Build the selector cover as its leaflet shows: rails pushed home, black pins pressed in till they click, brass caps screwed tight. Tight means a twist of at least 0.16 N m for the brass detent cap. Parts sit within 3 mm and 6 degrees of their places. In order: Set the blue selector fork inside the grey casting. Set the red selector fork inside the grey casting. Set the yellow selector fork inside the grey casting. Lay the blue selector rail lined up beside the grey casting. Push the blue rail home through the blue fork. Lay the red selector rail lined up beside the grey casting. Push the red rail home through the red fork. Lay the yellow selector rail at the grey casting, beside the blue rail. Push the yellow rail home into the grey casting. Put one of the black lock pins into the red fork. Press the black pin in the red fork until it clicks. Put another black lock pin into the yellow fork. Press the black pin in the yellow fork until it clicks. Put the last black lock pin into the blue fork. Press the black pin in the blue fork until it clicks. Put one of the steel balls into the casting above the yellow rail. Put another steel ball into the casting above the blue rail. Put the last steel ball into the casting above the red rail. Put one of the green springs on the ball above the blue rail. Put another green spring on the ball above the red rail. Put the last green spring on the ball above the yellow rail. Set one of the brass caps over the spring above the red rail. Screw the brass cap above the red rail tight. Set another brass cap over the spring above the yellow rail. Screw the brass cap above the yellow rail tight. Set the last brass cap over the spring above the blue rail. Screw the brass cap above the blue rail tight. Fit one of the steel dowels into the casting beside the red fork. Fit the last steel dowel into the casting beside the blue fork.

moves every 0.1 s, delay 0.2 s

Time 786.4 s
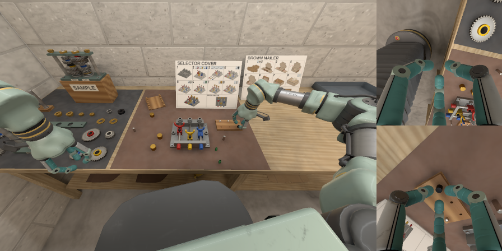C547 R573630375501598519410509458023t500480646i517510647m483510647e617559311 L408599301500600500433500574023t500520647i517490646m483490646e359544250 E488546

R500501499
Rt500504500i497498500m504498500
Rt500505500i496498500m505497499
Rt500505500
Rt500505500i496498500m505497500
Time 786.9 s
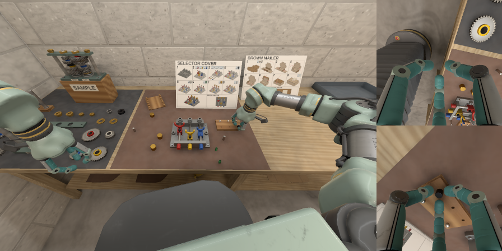C547 R573633376502598519409510459021t500481647i516509646m484509647e616561311 L408599301500600500433500574023t500520647i517490646m483490646e359544250 E488546

Rt500505500
Rt500500499i501501500m502499500
Rt500504497i495497497m505497496
Rt500509495i489494494m511494493
Rt500510495i487493493m512493492
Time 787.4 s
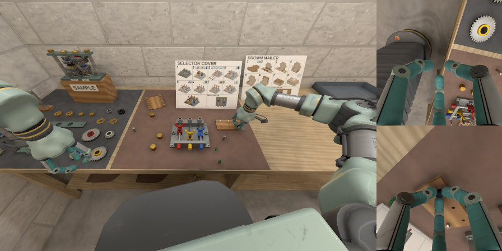C547 R573633376502598519409510459011t500486647i512507647m488507647e616561311 L408599301500600500433500574023t500520647i517490646m483490646e359544250 E488546

hold
hold
R500486499
R497475498500499500500t500509496i488493493
R481467492501498500500
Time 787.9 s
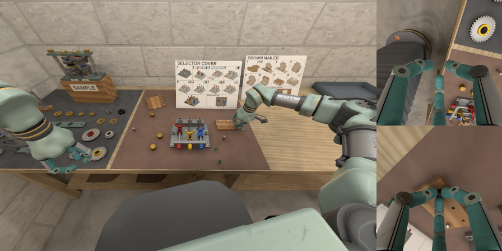C547 R573634376502598519409510459008t500488646i511506646m490506646e616561311 L408599301500600500433500574023t500520647i517490646m483490646e359544250 E488546

R461469484502498500500t500510496i488492493m512493493
R441475477502498500500t500510495
R430480474502497500500i487492492
R424484472502497500500
R422486471502497500500e459494532
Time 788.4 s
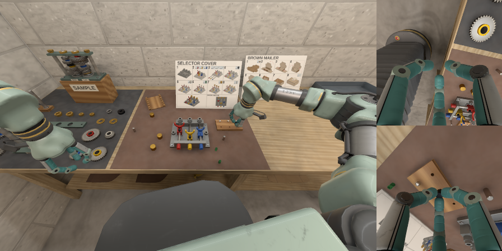C547 R564624373501598521410510457008t500488646i511506646m490506646e614557313 L408599301500600500433500574023t500520647i517490646m483490646e359544250 E488546

R422487471503497500500e452493533
R424487471e449491532
R429491472502497500500e446497530
R438497476502498500500e450501525
R458508483502498500500e462507517
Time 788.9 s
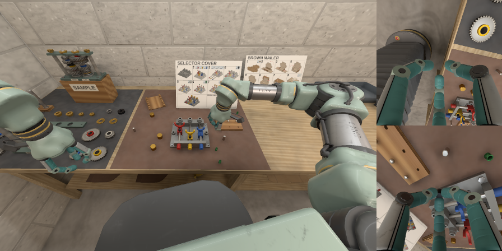C547 R533618362501597524412512454008t500488646i511506646m490506646e599554324 L408599301500600500433500574023t500520647i517490646m483490646e360544250 E488546

R478517490
R493516496
R500510498
hold
hold
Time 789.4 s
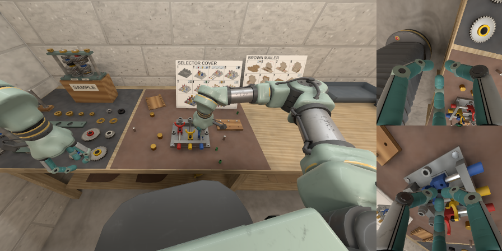C547 R516621356501596526413514452008t500488646i511506646m490506646e586556331 L408599301500600500433500574023t500520647i517490646m483490646e360544250 E488546

hold
hold
R501500500
R501502500
R501503500
R501503499
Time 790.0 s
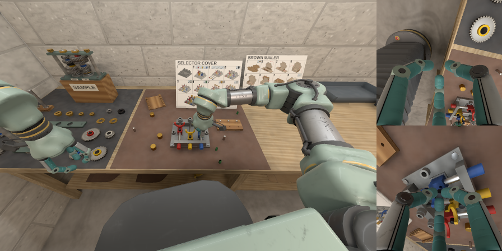C547 R516622356500596526413513452008t500488646i511506646m490506646e586557331 L408599301500600500433500574023t500520647i517490646m483490646e360544250 E488546

R501503499
R501503499
R501504499
R501504499
hold
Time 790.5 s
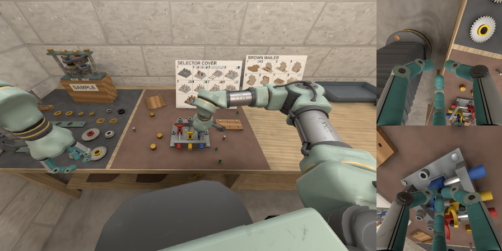C547 R516624356500596526413513452008t500488646i511506646m490506646e586558331 L408599301500600500433500574023t500520647i517490646m483490646e360544250 E488546

hold
hold
R501503499t500513493i484489489m515491490
R501504499m516491490
R501506499
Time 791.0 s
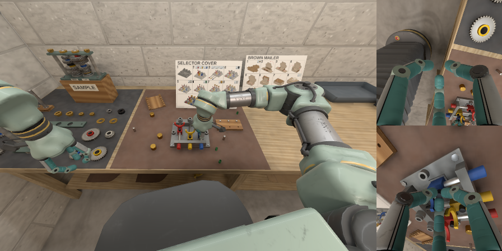C547 R516624356500596527413513452008t500488646i510506645m490506646e586559331 L408599301500600500433500574023t500520647i517490646m483490646e360544250 E488546

R501507499
R501508499
R501509499
hold
hold
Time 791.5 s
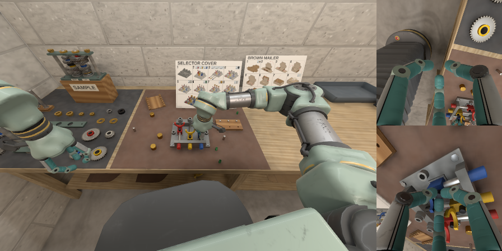C547 R516625356500596527413513453007t500488646i510505645m490505645e585559332 L408599302500600500433500574023t500520647i517490646m483490646e360544251 E488546

hold
R502503499
R502500499t500510495i489493494m512494494
R502499499t500503498i496497498m504498498
Rt500499500i501500500m499500500
Rt500498500i501501500m498501500
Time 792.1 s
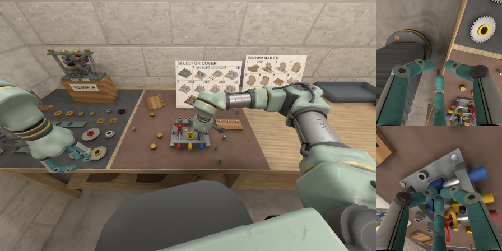C547 R516625356500596527413513452008t500487646i510505645m490505645e585559331 L408599302500600500433500574023t500520647i517490646m483490646e360544251 E488546

Rt500497500i502501500m498501500
hold
hold
hold
R500497499
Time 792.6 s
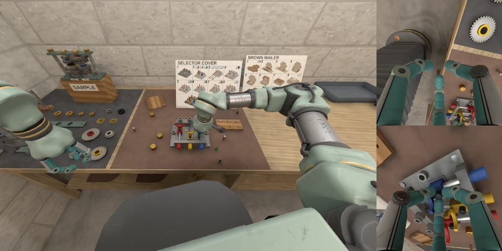C547 R516626356500596526413513452014t500483646i513507645m487506645e586559331 L408599301500600500433500574023t500520647i517490646m483490646e360544250 E488546

R500490497500501500500
R500482496499504501500t500503501i499500502m502500501
R501478496495515504500i498500502m503500501
R501478498491528507500t500504500i497499501m503499501
R501484500488539508500t500505500i495498500m504498500
R501490502487544507500t500505500i495497500m504497500
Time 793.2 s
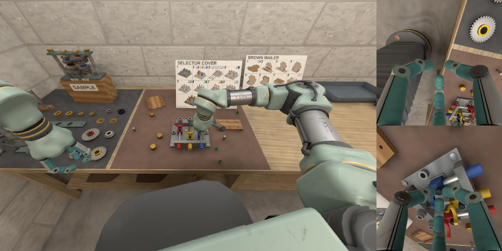C547 R516622355500597525411512456012t500485647i513507647m488507646e586557331 L408599301500600500433500574023t500520647i517490646m483490646e360544250 E488546

R500499503487545506500t500505500i495497500m504497500
R500506504487543504500t500505500i495497500m504497500
R500510504489536503500t500505500m504498500
R500511503492527502500t500504498i494496497m506497497
R501508501t500505497i493496496m507496496
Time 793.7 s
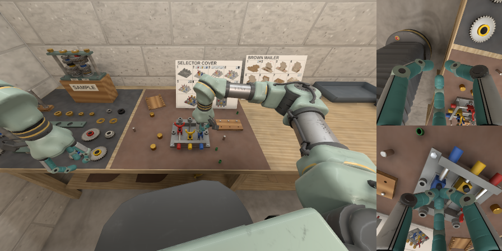C547 R516619355500600508401500511001t500492647i507504648m493504647e584560331 L408599301500600500433500574023t500520647i517490646m483490646e360544250 E488546

R501504500498507500500t500505497i492495496m507496496
R501503499
R500504499i493496496
R500505500
R501506500
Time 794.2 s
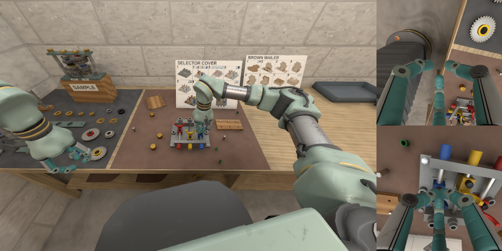C547 R516622356500600500406500535000t500492647i506503648m494503647e582564332 L408599301500600500433500574023t500520647i517490646m483490646e360544250 E488546

R501507500t500508497i490495495m509495496
R501508500t500509496i488494493m511494494
R501510500500500500500t500510495i487493492m512494493
R501511500i486492491m513493492
R502513500t500511494i485492490m514492491
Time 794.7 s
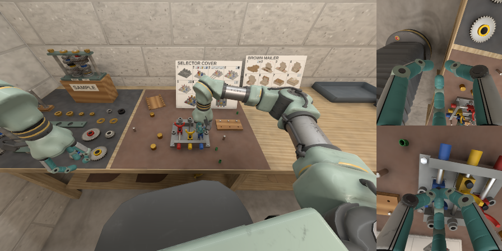C547 R516622357500600500406500535000t500493647i506503648m494503647e582565332 L408599302500600500433500574023t500520647i517490646m483490646e360544250 E488546

R502513500t500512494i484491490m515492491
R502513500t500513493i483491489m516491490
Rt500514493i482490488m517490489
Rt500515492i481489487m518490488
hold
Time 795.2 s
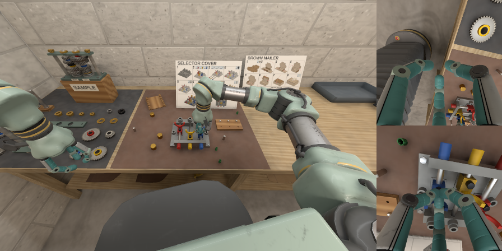C547 R516624357500600501406500535000t500493647i506503648m494503647e582566333 L408599302500600500433500574023t500520647i517490646m483490646e360544251 E488546

hold
R501505499
R501500499
Rt500510494i486492490m513493491
Rt500501498i497499496m502499496
R502500498t500494500i505503499m495503499
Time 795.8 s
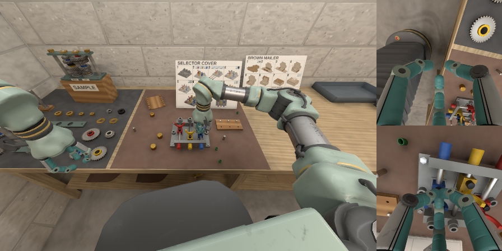C547 R516623357500600500406500535000t500493647i506503648m494503647e582565332 L408599302500600500433500574023t500520647i517490646m483490646e360544250 E488546

R502499498t500493500i506504500m494504500
Rt500493501
Rt500497500
hold
R500497500t500501500
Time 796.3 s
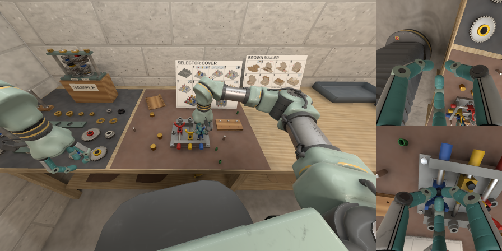C547 R516624356500600500406500535010t500486647i511507647m489506646e582565332 L408599301500600500433500574023t500520647i517490646m483490646e360544250 E488546

R501489500
R502479501
R506473504
R509474506
R508482506
